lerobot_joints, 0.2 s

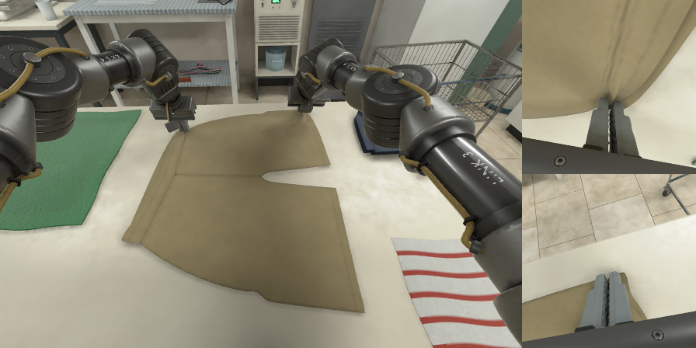R joints 90 3 -111 26 -49 -2 -55, 844 -208 878, 60 -7 -79, -10 -99 0, 4. L joints 99 4 -126 43 -54 19 133, 769 177 878, 34 -3 -94, 10 99 0, 4. Torso joints 657. Base. Head -5 48. Camera 126 -7 1352, 67 -6 -74, -9 -100 0
{"right_j1.pos": 89.9, "right_j2.pos": 2.8, "right_j3.pos": -110.6, "right_j4.pos": 25.6, "right_j5.pos": -49.2, "right_j6.pos": -2.3, "right_j7.pos": -55.1, "right_grip.pos": 3, "left_j1.pos": 99.0, "left_j2.pos": 4.4, "left_j3.pos": -126.4, "left_j4.pos": 43.0, "left_j5.pos": -53.6, "left_j6.pos": 19.0, "left_j7.pos": 132.9, "left_grip.pos": 4, "t1.pos": 657.0, "forward.pos": 0.0, "left.pos": 0.0, "turn_left.pos": 0.0, "pan.pos": -5.0, "tilt.pos": 47.9}

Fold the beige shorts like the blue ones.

{"right_j1.pos": 90.3, "right_j2.pos": 3.3, "right_j3.pos": -110.2, "right_j4.pos": 26.8, "right_j5.pos": -49.7, "right_j6.pos": -2.4, "right_j7.pos": -55.0, "right_grip.pos": 5, "left_j1.pos": 98.9, "left_j2.pos": 4.0, "left_j3.pos": -126.5, "left_j4.pos": 42.2, "left_j5.pos": -53.7, "left_j6.pos": 19.7, "left_j7.pos": 132.6, "left_grip.pos": 5, "t1.pos": 656.6, "forward.pos": 0.0, "left.pos": 0.0, "turn_left.pos": 0.0, "pan.pos": -5.1, "tilt.pos": 47.9}
